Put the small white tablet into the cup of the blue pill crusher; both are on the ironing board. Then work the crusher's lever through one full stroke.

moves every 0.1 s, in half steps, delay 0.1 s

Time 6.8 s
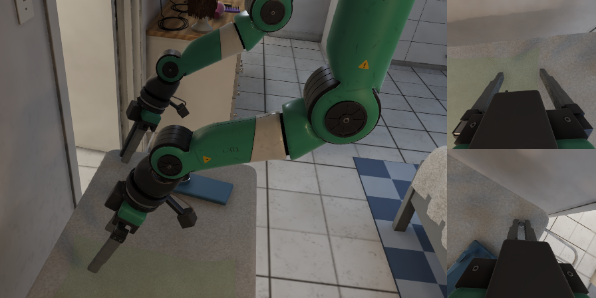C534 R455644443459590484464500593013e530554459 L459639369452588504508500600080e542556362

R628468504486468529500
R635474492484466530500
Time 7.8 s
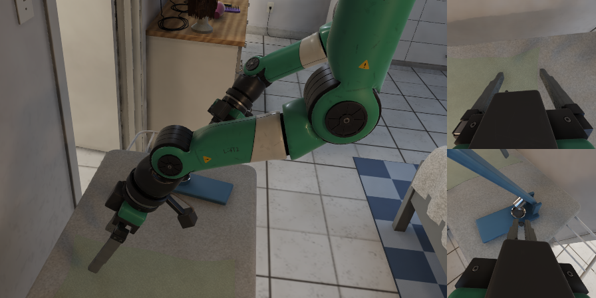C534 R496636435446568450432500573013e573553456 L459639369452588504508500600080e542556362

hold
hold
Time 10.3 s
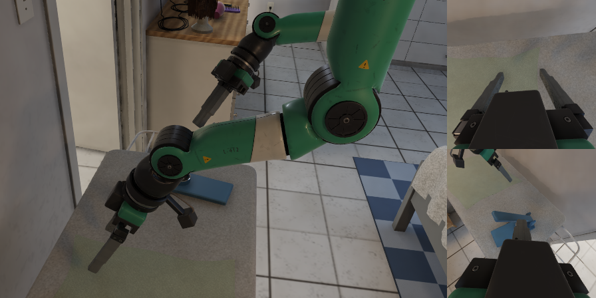C534 R496608431448571453433500574000e586547465 L459639369452588504508500600080e542556362

R501484461500496500500
hold
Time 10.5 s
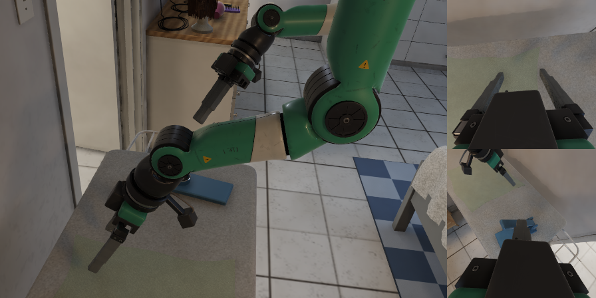C534 R496606428449572453432500573000e586547468 L459639369452588504508500600080e542556362

hold
hold
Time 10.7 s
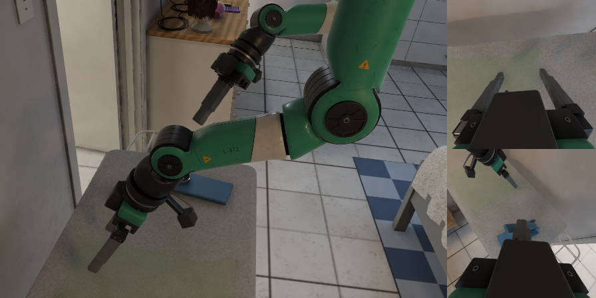C534 R496605425449572452431500573000e585548471 L459639369452588504508500600080e542556362

hold
hold
R515510495501500498500
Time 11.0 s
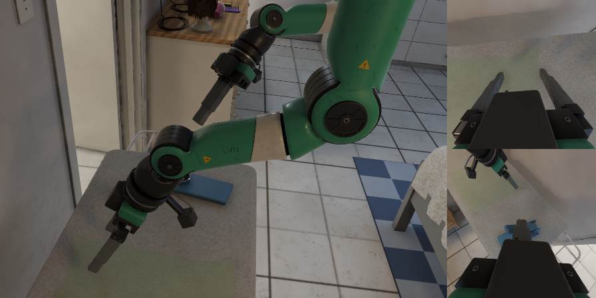C534 R496605425449571452431500573000e585548471 L459639369452588504508500600080e542556362

R530524490504500495500
R548546487507500492500
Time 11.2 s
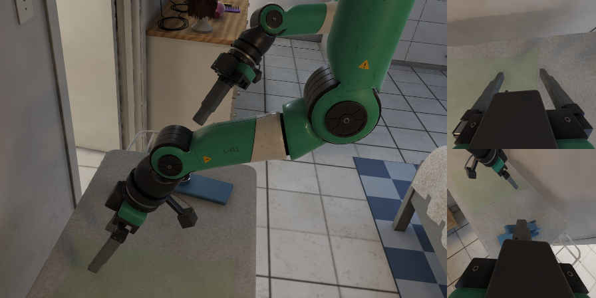C534 R496605425449571452431500573000e585548472 L459639369452588504508500600080e542556362

R556564484511500489500
R559578483512500487500
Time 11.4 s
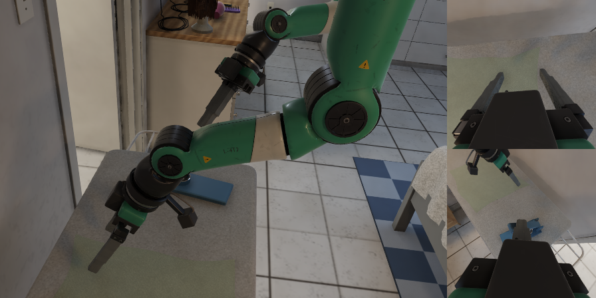C534 R500608424450573453431500573000e584547476 L459639369452588504508500600080e542556362

R554586483512498487500
R545586486512500487500
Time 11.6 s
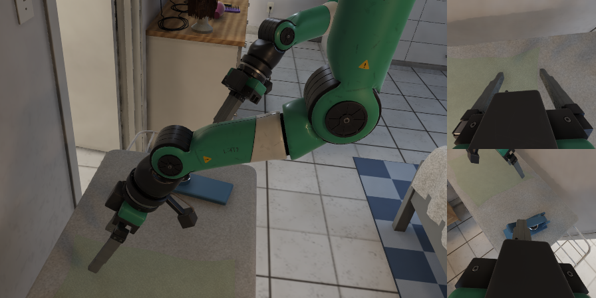C534 R504614422453576456431500573000e581547482 L459639369452588504508500600080e542556362

R534582490511500489500
R525568493507500492500
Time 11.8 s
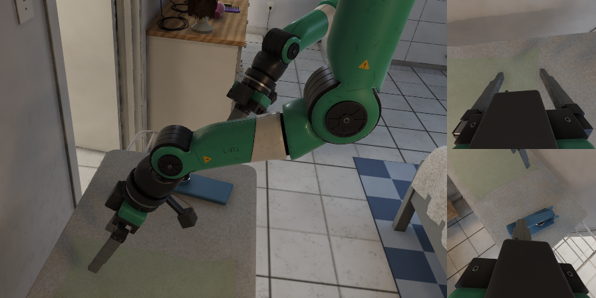C534 R508621421456579458431500572000e576548486 L459639369452588504508500600080e542556362

R515554495
R510534497
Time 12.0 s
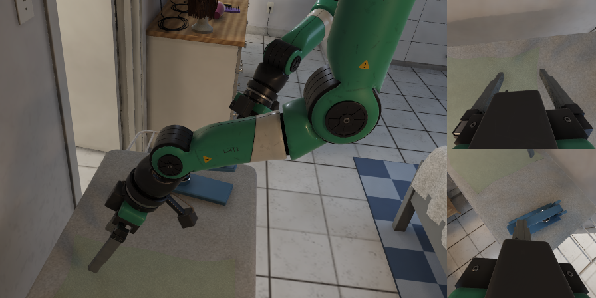C534 R510627420457581460431499573000e571549487 L459639369452588504508500600080e542556362

hold
hold
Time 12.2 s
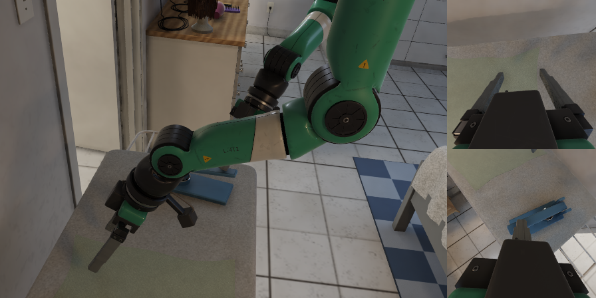C534 R511630420457581460431499573000e570549487 L459639369452588504508500600080e542556362

hold
hold
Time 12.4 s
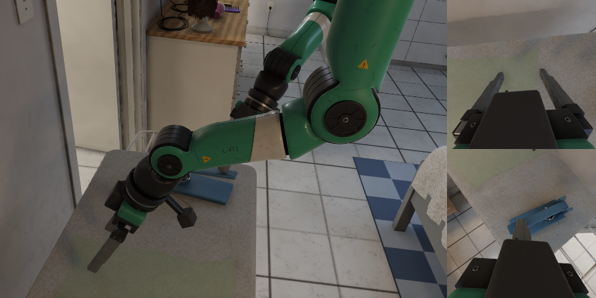C534 R511630420458581460431499573000e569550486 L459639369452588504508500600080e542556362

hold
R500488500
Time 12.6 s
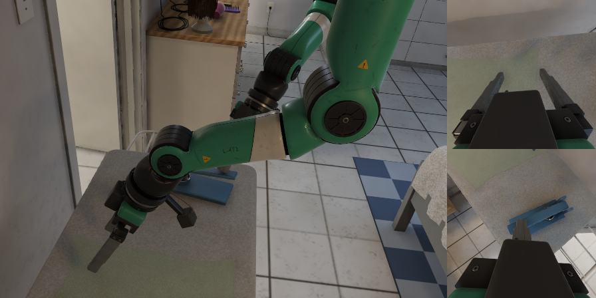C534 R511631420458581460431499573000e569550486 L459639369452588504508500600080e542556362

R497468501498500499500
R488440504494500504500
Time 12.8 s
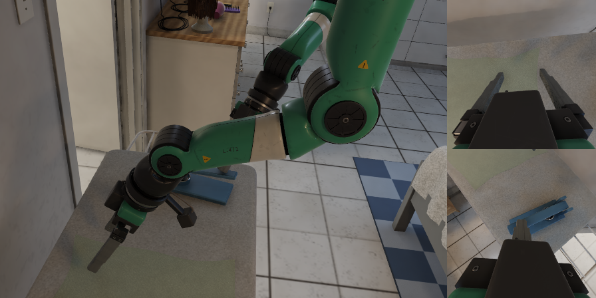C534 R511630420458582461431499573000e570549487 L459639369452588504508500600080e542556362

R475418507490500509500
R459406511488500513500
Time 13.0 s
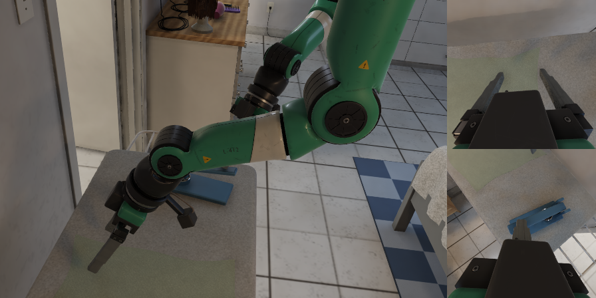C534 R510627420458581460431500573000e572549487 L459639369452588504508500600080e542556362

R448406516488500513500
R441414517488500514500
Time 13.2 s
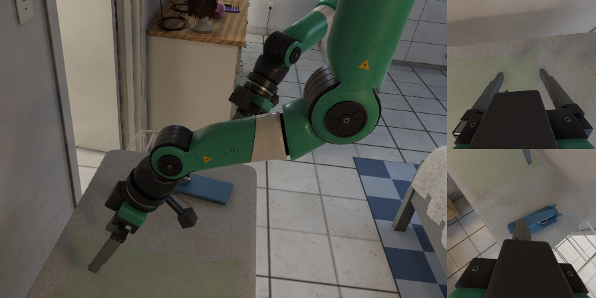C534 R508620421455579458431500572000e576548486 L459639369452588504508500600080e542556362

R439426518488502513520
R441440528491508511500
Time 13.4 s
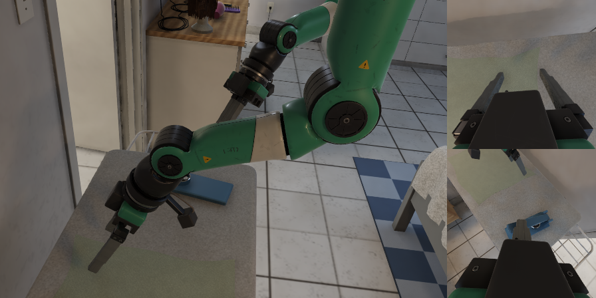C534 R504613422453576455431500573000e582547481 L459639369452588504508500600080e542556362

R446450543493516508540
R454460559495526507540
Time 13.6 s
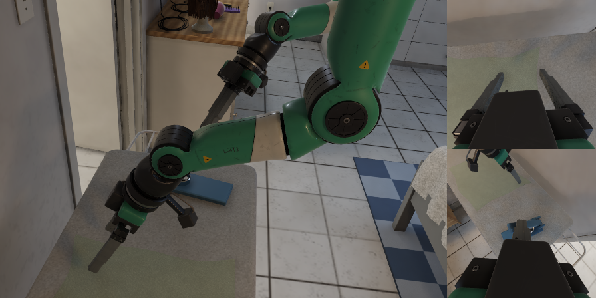C534 R499607424450573454432500573002e584547475 L459639369452588504508500600080e542556362

R461468570498532504540
R467472575499538502530
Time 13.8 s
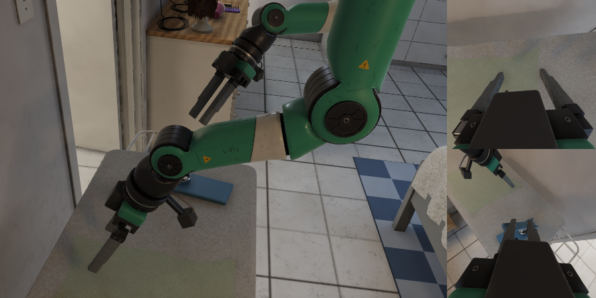C534 R494603430445571456438500578038e587547468 L459639369452588504508500600080e542556362

R470476574500538500500
R475478567500534500500
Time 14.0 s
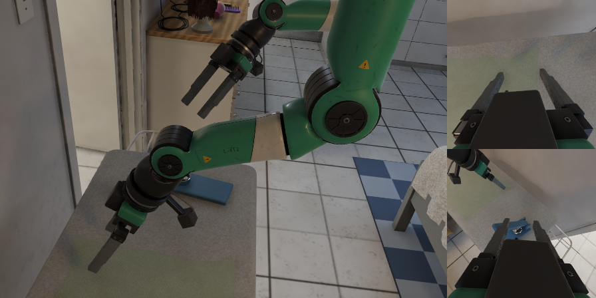C534 R492601434442571460444500583059e588547466 L459639369452588504508500600080e542556362

R479484556500528500500
R488490536502518501500
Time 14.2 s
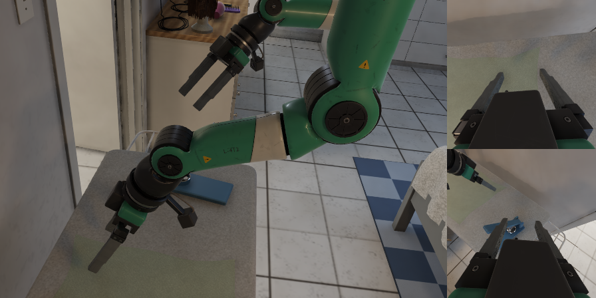C534 R490599440438571466453501588060e588546463 L459639369452588504508500600080e542556362

R494496519
hold
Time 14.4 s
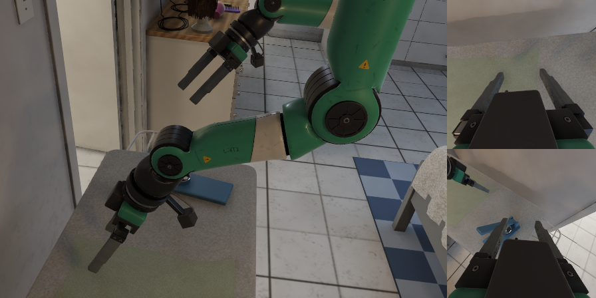C534 R489598443436571470458500591060e588546460 L459639369452588504508500600080e542556362

R498498504500502500500
hold
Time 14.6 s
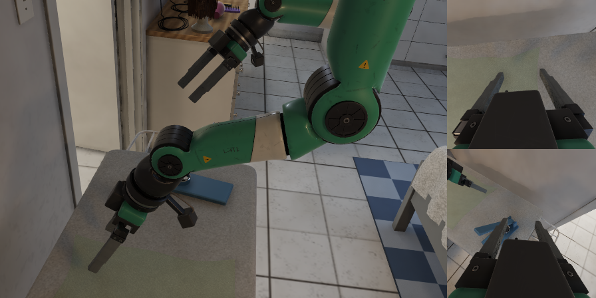C534 R489598444436571472460500591060e589546461 L459639369452588504508500600080e542556362

R500500500
R500500500
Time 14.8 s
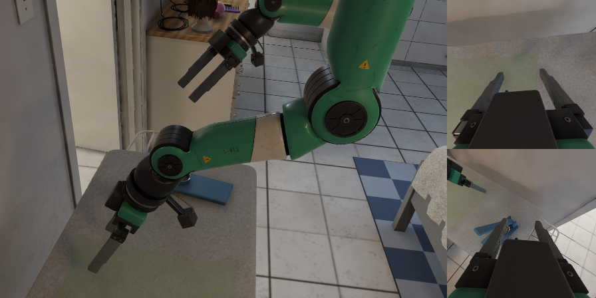C534 R488598444436571472460500592060e589546460 L459639369452588504508500600080e542556362

hold
hold
